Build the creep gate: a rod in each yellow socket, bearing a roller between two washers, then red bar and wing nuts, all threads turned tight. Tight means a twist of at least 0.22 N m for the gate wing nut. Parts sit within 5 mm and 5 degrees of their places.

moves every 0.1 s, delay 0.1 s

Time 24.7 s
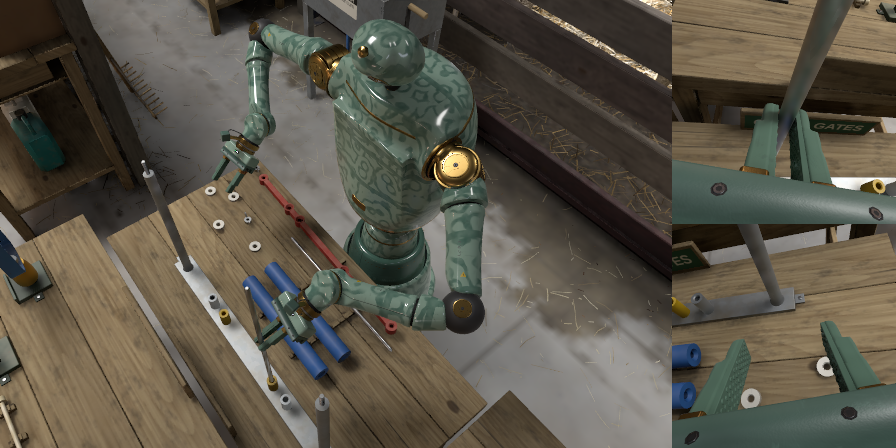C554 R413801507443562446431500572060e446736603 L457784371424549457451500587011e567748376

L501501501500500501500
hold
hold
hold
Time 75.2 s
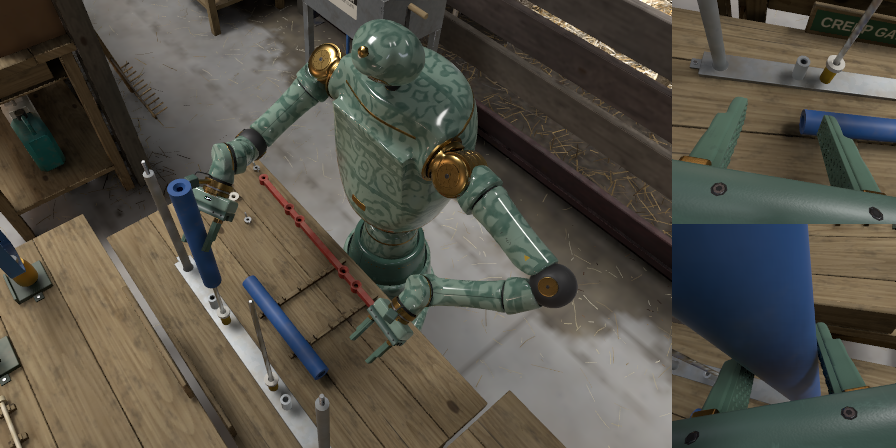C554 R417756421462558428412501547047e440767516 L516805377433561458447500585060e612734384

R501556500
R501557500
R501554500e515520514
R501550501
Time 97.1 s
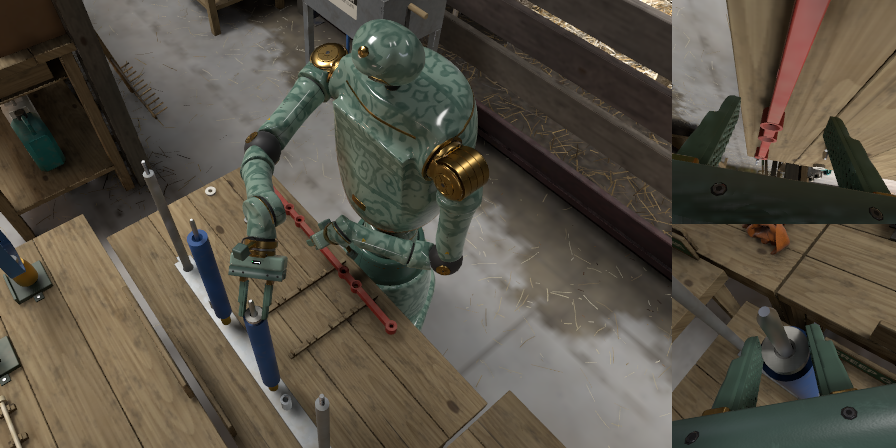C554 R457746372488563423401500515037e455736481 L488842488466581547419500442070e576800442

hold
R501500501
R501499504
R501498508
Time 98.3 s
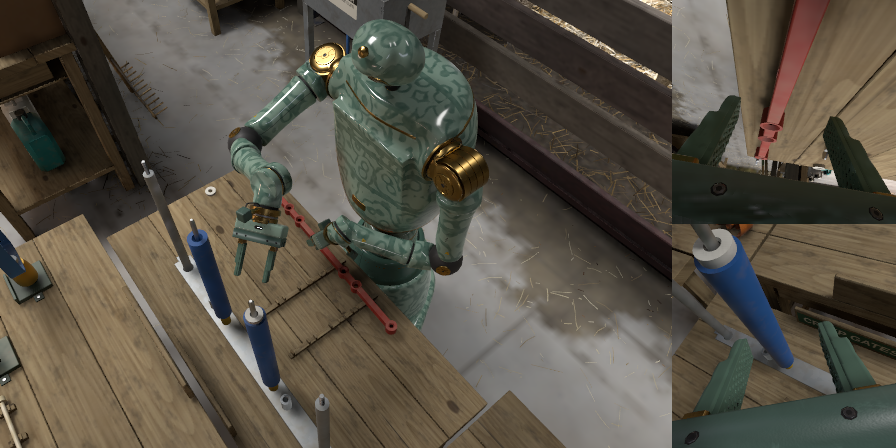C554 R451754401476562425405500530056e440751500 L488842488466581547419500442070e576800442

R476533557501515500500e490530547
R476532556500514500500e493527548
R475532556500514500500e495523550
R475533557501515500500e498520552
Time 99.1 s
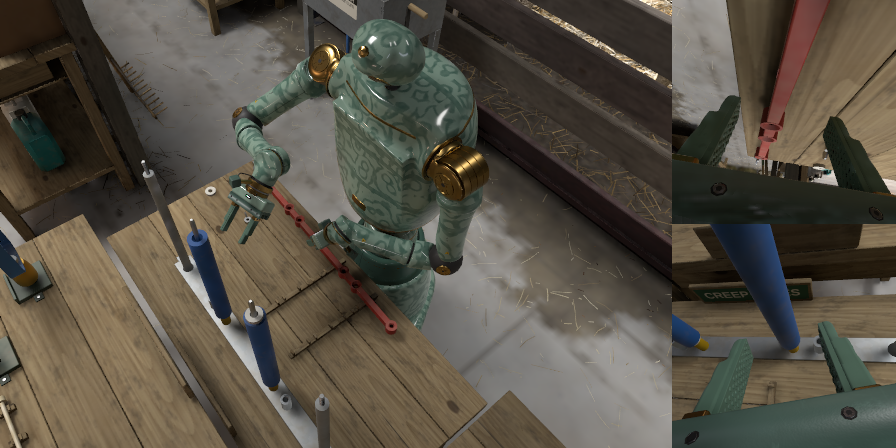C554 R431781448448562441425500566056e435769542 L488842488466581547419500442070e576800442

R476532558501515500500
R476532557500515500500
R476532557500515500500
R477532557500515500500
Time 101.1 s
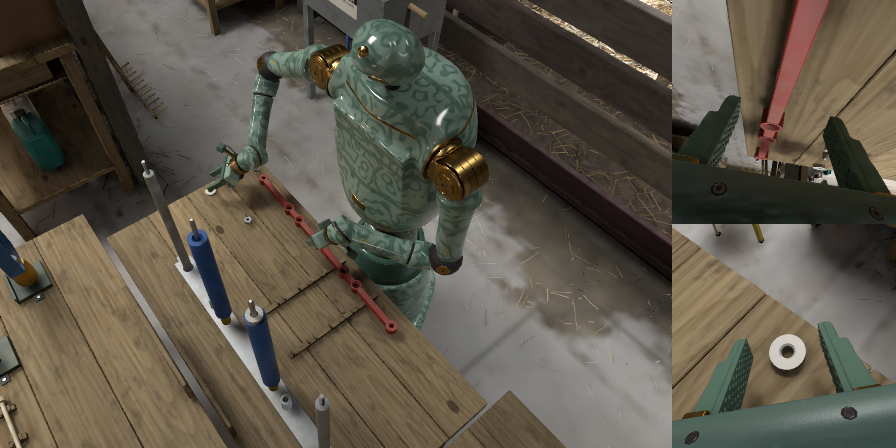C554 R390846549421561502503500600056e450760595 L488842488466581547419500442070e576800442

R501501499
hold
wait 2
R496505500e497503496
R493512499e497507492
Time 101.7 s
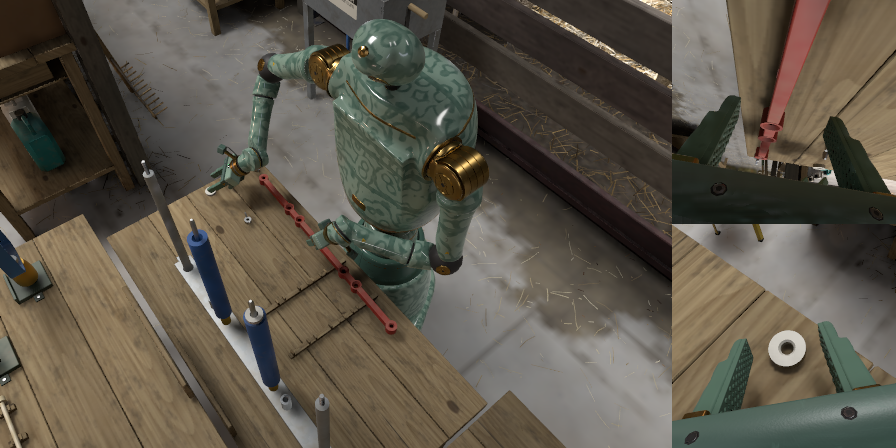C554 R390847549421561502503500600056e451761595 L488842488466581547419500442070e576800442

R492518498
R493520499
R496516500
R499509500
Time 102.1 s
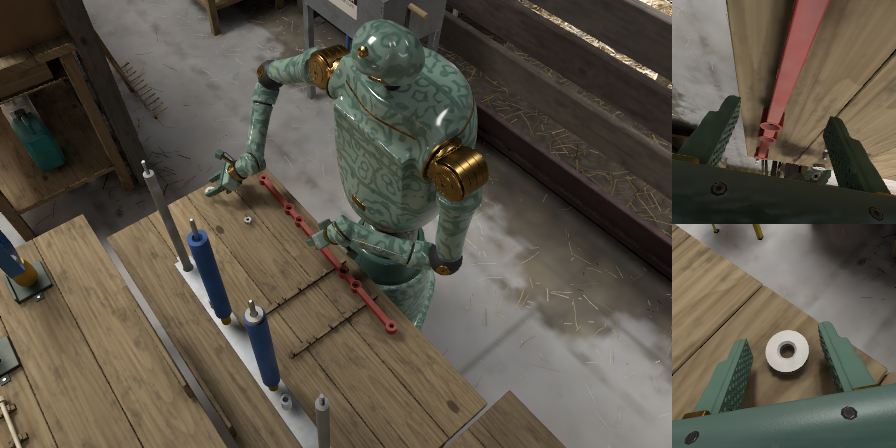C554 R387854549421561502503500600056e450766591 L488842488466581547419500442070e576800442

R500503500
hold
hold
R501500500500500500460
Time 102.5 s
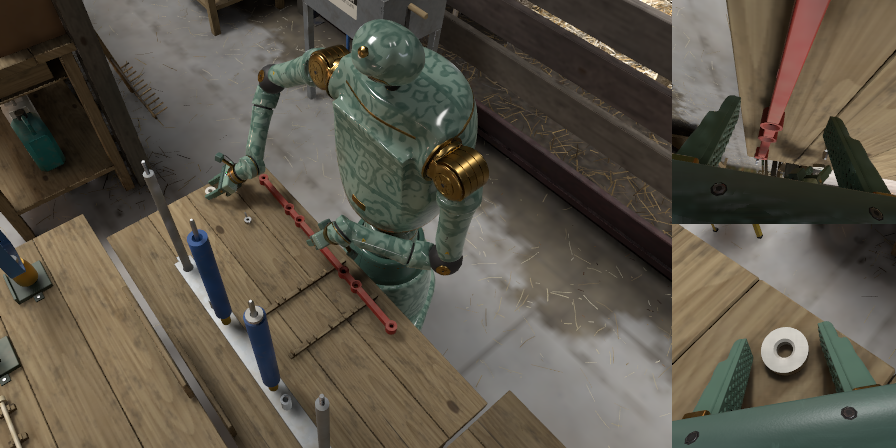C554 R386856549421561502503500600056e451767589 L488842488466581547419500442070e576800442

R500500500500500500460
R500500500500500500460
R500500500500500500490
R501500500500500500490
R501500500500500500490
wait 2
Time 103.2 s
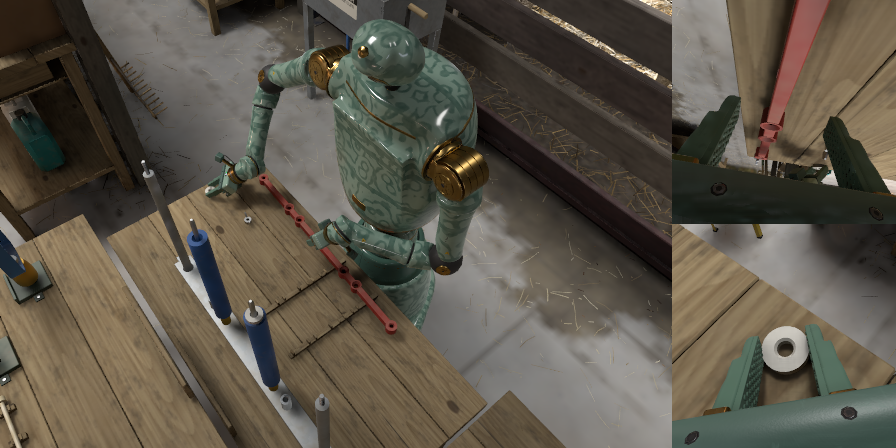C554 R387856549421561502503500600036e451767589 L488842488466581547419500442070e576800442

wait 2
R500495500
R500487499
R500473496500499500500
R502461491500497500500
R506452478500494500500
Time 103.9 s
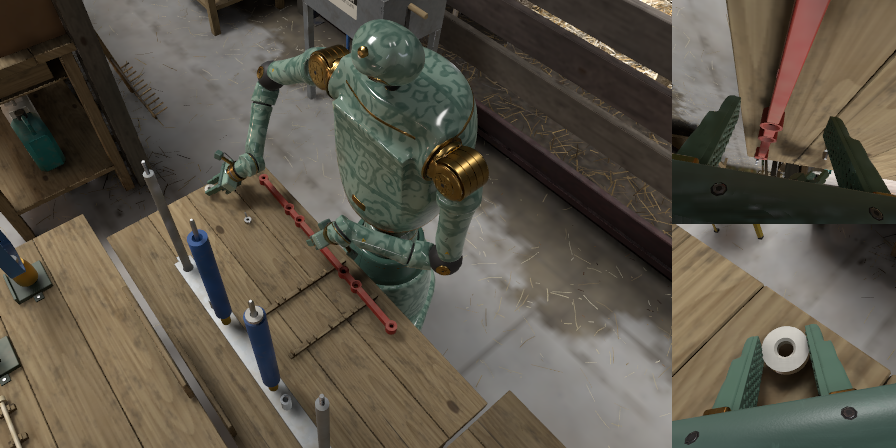C554 R387851548421561502502500600036e450764592 L488842488466581547419500442070e576800442

R510451466500491500500
R512451457500488501500
R514452453500487501500
R514452452499486500500
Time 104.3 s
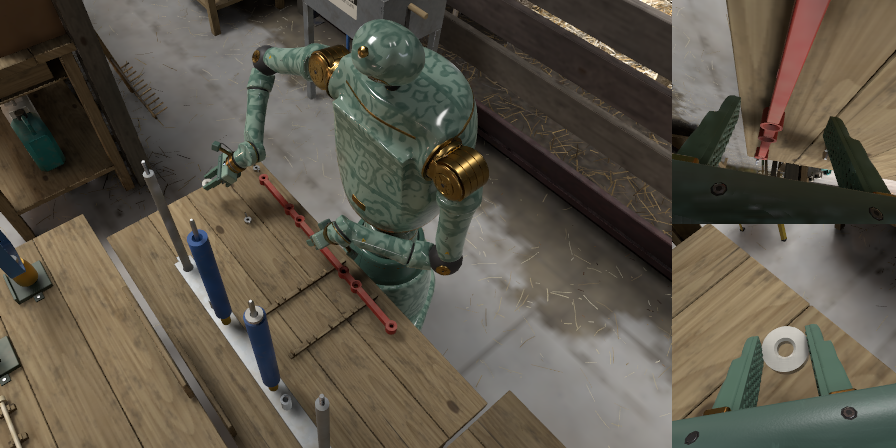C554 R391831536421561492490500600036e447754596 L488842488466581547419500442070e576800442

R515453452499486500500
R515452451500486500500
R515453450500486500500
R515453451499486500500
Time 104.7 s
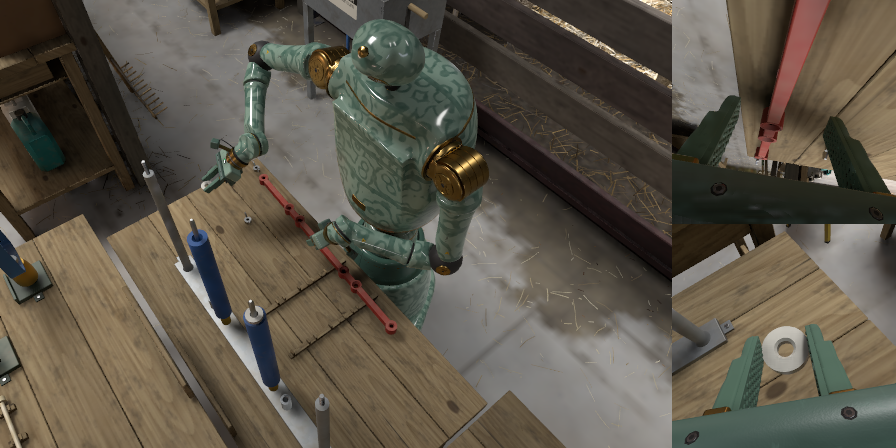C554 R397812516424561477471500596036e444750595 L488842488466581547419500442070e576800442

R515453451499487500500
R516453451499486500500
R516453451500486501500
R516453452500486501500
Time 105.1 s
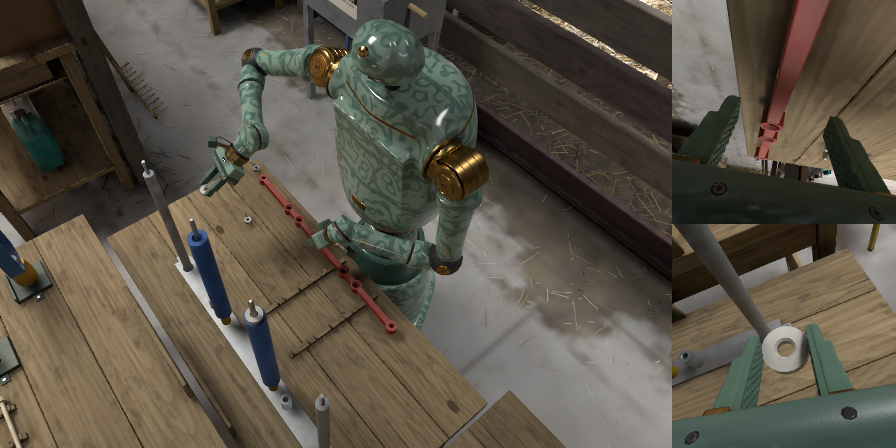C554 R404792495430562463453500588036e439752588 L488842488466581547419500442070e576800442

R516453452500487500500e480503462
R516453452499487500500
R516453452499486500500
R516453452500486500500
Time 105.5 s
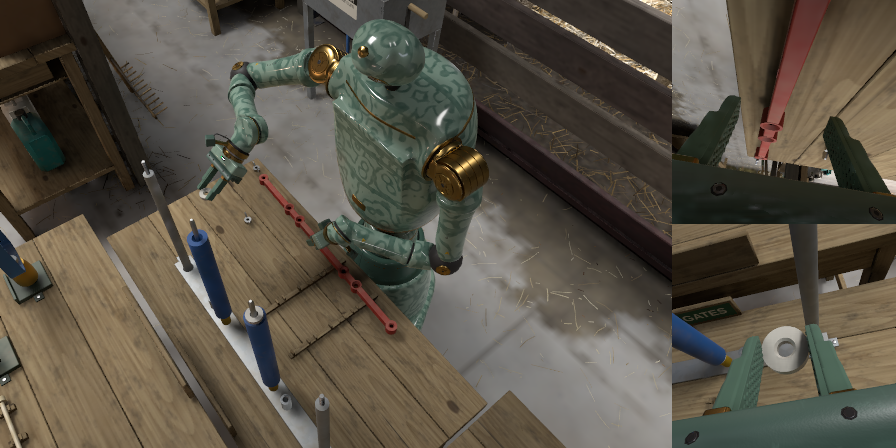C554 R411773476438561450437500578036e431754572 L488842488466581547419500442070e576800442

R517453452500487500500
R517453452500487500500
R517453453499486500500
R516453454499487500500
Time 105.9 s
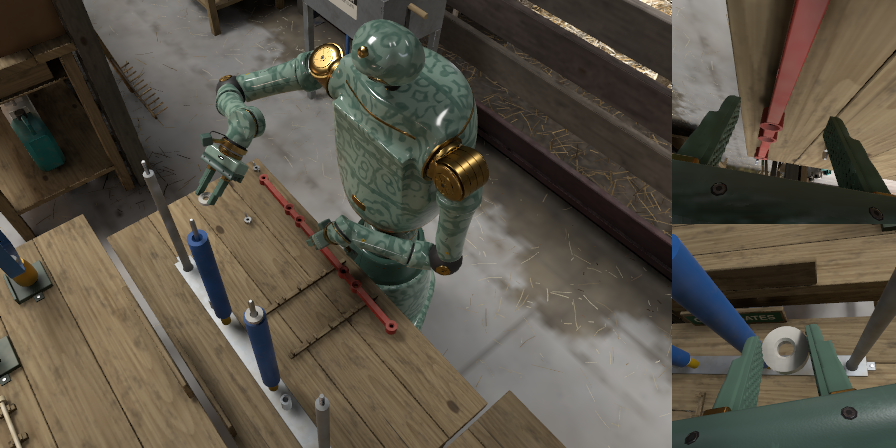C554 R417754456449562440423499564036e424750551 L488842488466581547419500442070e576800442

R515453456499488500500
R511456462500490500500
R505461470499493500500
R500471481499496500500
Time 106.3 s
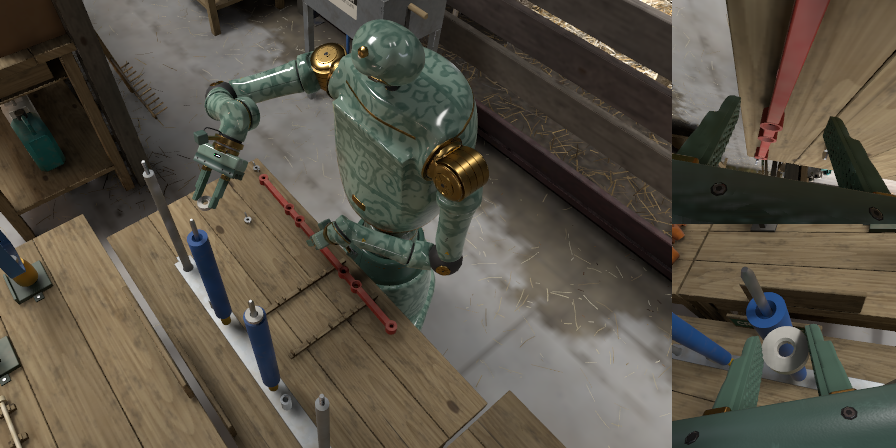C554 R423734437460562432413500550036e422739532 L488842488466581547419500442070e576800442

R498481490e502492487
R498491497
hold
hold
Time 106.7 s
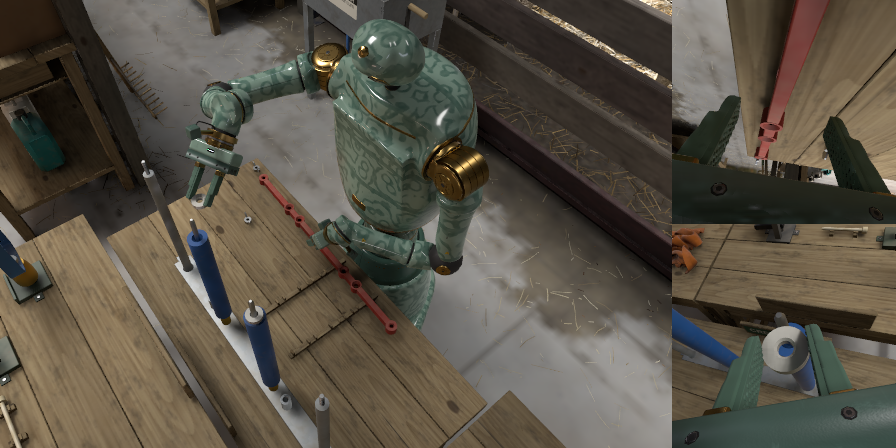C554 R423726432463561430412500547036e423734525 L488842488466581547419500442070e576800442

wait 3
R500501500
hold
hold
R501499500
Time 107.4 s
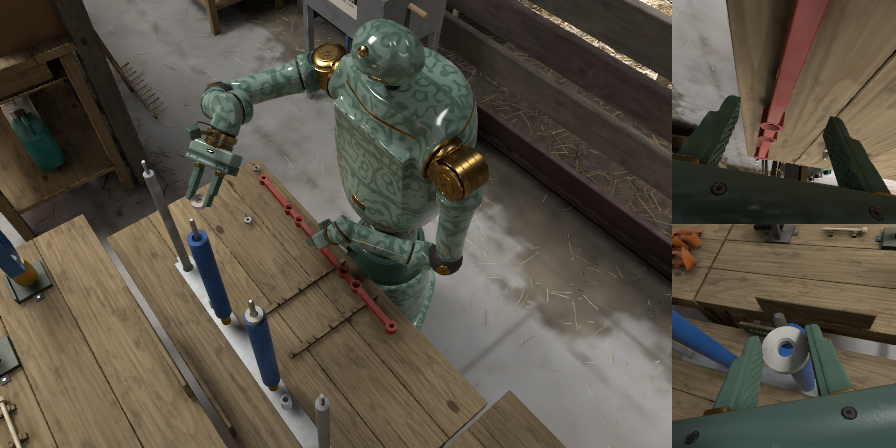C554 R423726432463561430412500547036e423734526 L488842488466581547419500442070e576800442

hold
R500499498
R498499493
R495500486
R492500478
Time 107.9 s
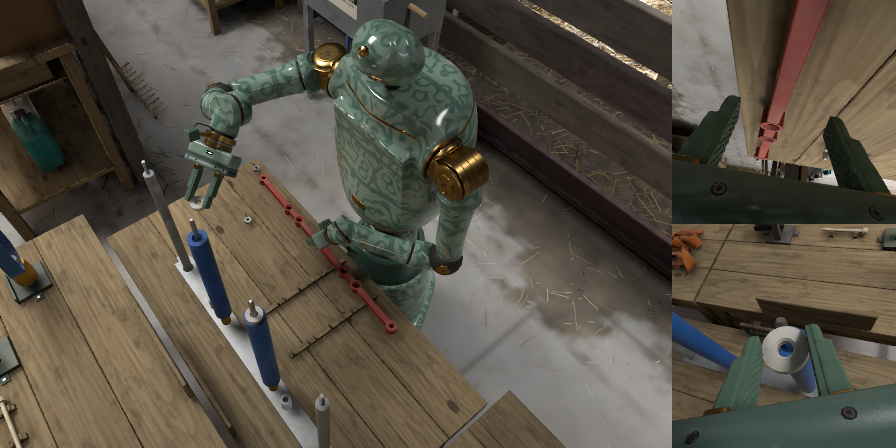C554 R422726430463561430412500547036e423734525 L488842488466581547419500442070e576800442

R491503478
R494507485
R497513494
R500517499
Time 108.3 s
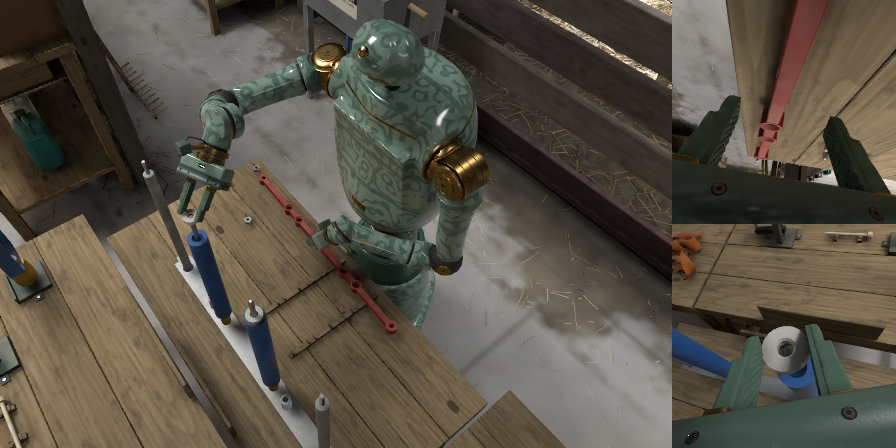C554 R419728422463562430412500547036e425735519 L488842488466581547419500442070e576800442

R501522500
R501526500
R501526500
R500524501
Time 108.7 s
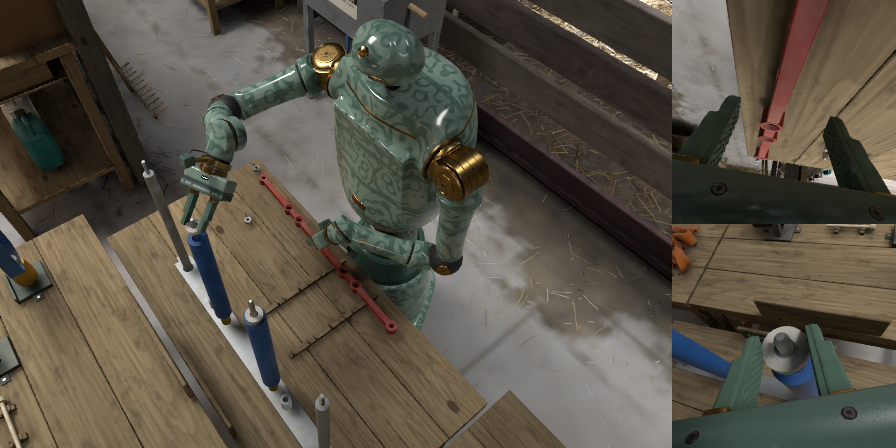C554 R419738422463561430412500547036e426741521 L488842488466581547419500442070e576800442

R500519501
R501513500
R501506500
hold
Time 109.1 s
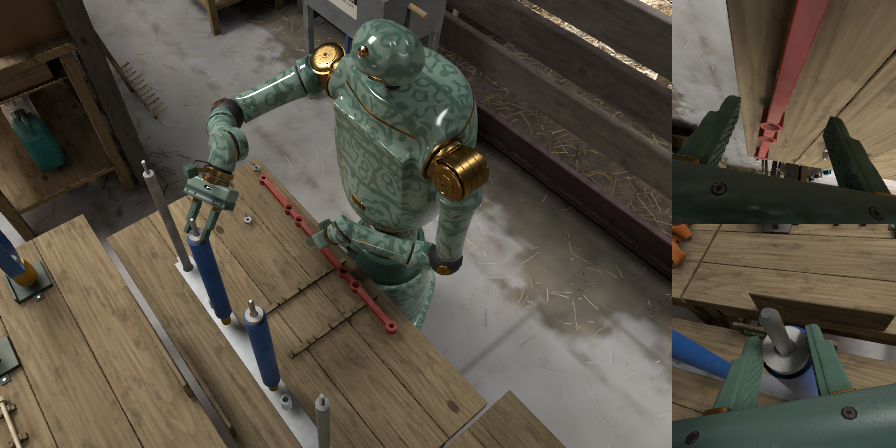C554 R419745422463561430412500547036e426746523 L488842488466581547419500442070e576800442

hold
hold
R501499500500500500518 L500508500500500500472
L501518500
L501526500
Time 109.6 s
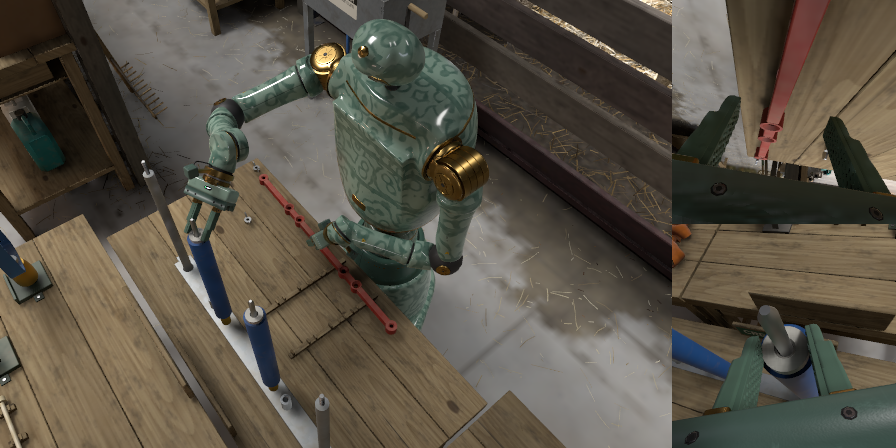C554 R419745422463561430412500547044e426746523 L488843488466581547419500441062e576800442

L501528500
L500521500
L501512500
hold
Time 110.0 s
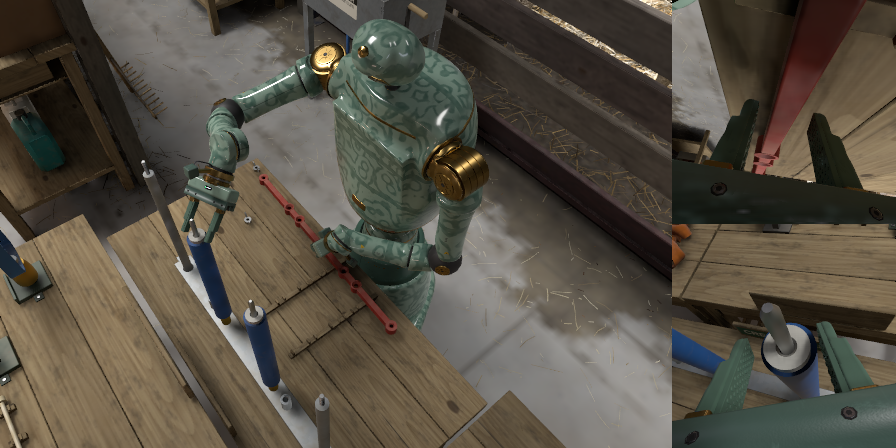C554 R419745422463561430412500547054e426746523 L488854488466581547419500441042e575800442

L501501501
hold
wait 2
R500500500
R501500503 L500500500500500500460
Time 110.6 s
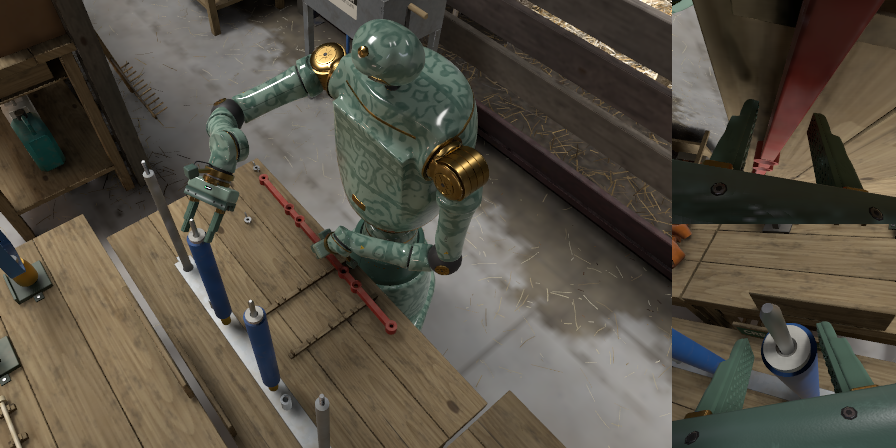C554 R419745422463561430412500547054e426746523 L488855488466581547419500441042e575800442

R504499508 L500500500500500500460
R508497515 L500499500500500500460
R512496523e497502514
R513496524e497502514
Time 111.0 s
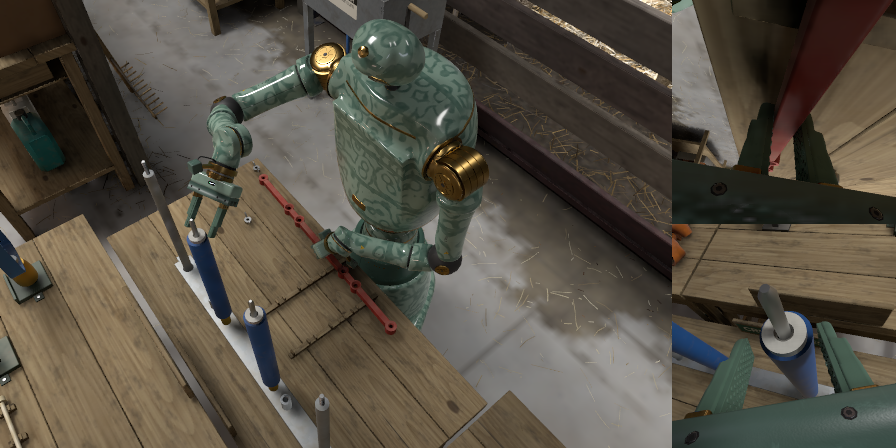C554 R421745426463561430412500547054e426746525 L488855488466581547419500441018e575800442

R510497519
R506499511
hold
R502500501
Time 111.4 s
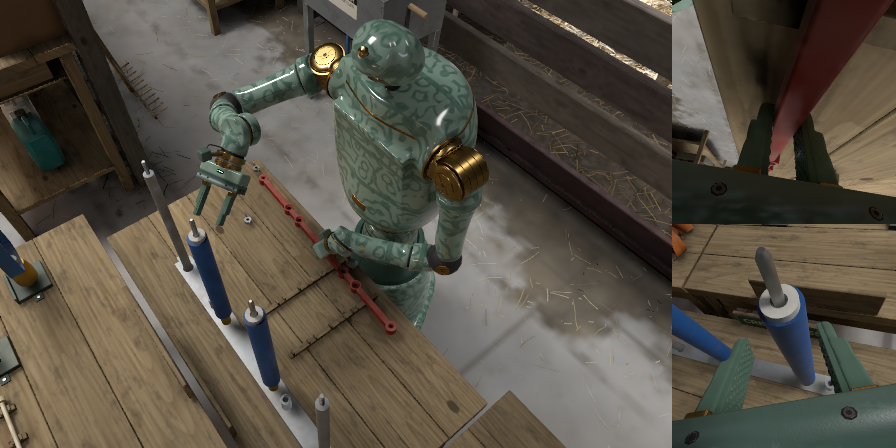C554 R425744433463561430412500547054e425747530 L488855488466581547419500441018e576800442

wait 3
R500499500
L500498500
hold
hold
R495503505500503499506
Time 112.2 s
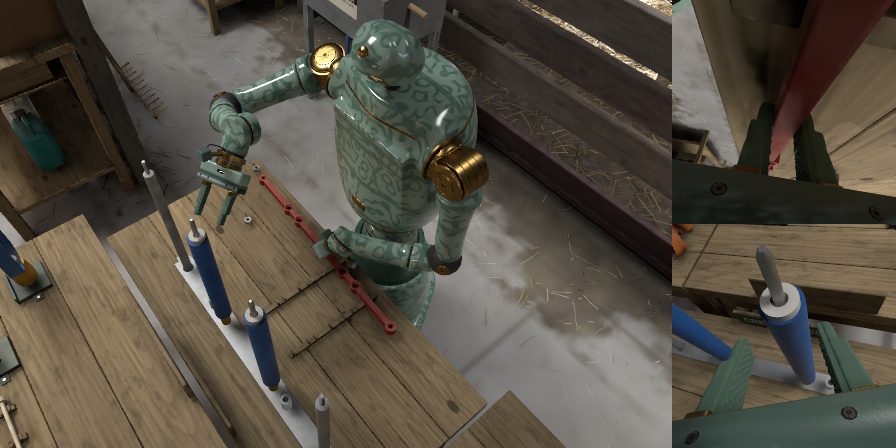C554 R425744433463561430412500547054e424746530 L488855488466581547419500441018e575800442

R488508511499506498500
R477517522498511497500
R468525531498515497500
R463531539498518496500
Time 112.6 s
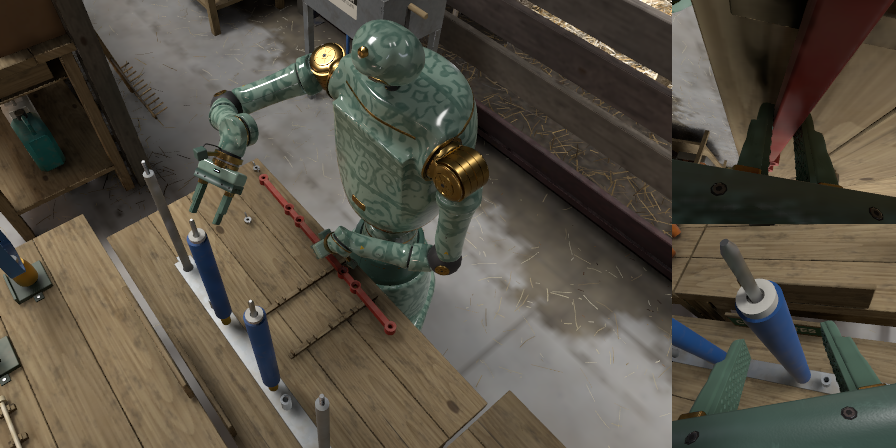C554 R420747437459561433416503554060e424748535 L488855488466581547419500441018e575800442

R462532543497519496500
R464532546497519497500e509515543
R468531548497518498500
R471531552498518499500
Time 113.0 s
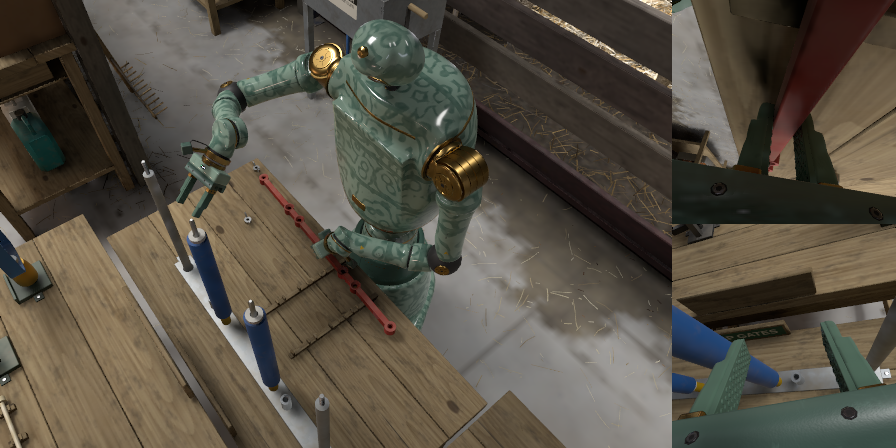C554 R404760455446561443433510574060e426754553 L488855488466581547419500441018e575800442

R473529554498518500500 L500497500
R477527556498517501500 L500493500
R480525558499515501500 L500485500
R484523560499514502500 L499470498
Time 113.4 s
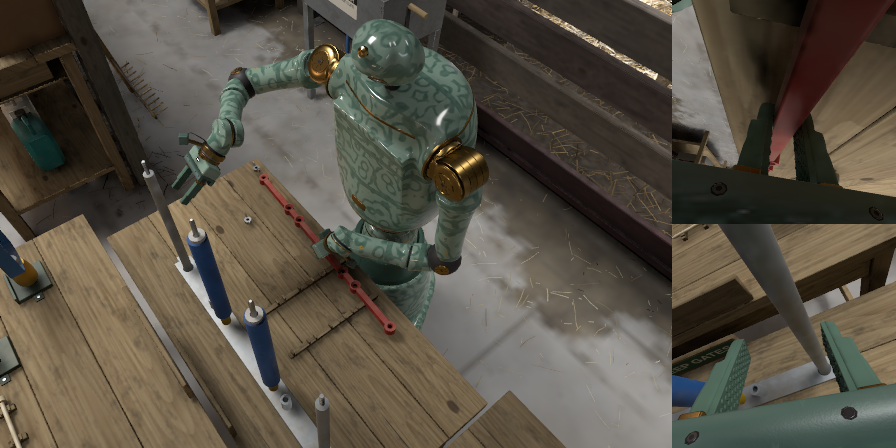C554 R393773477433560456454513588060e432756572 L488855488466582547419500441018e575800442

R486520562499514502500 L498454494
R490517563500513502500 L494444485e494500490
R494514565501512503500 L489441477e487499486
R498511566501510503500 L484441469
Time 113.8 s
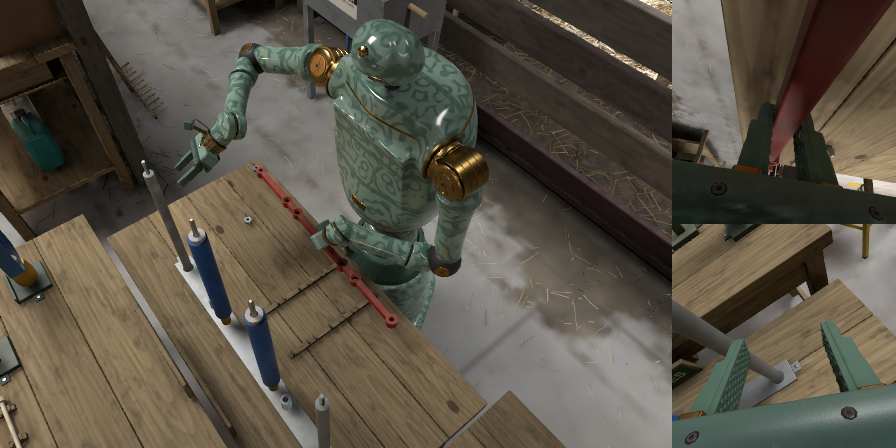C554 R387782502424557468471514595060e439746591 L487839485467582546419500441018e574800440

R501507566501508503500 L482442464
R505503565502507502500 L482444462501499502500
R510499565503506501500 L481444461
R515494563504504500500 L481444462501499501500
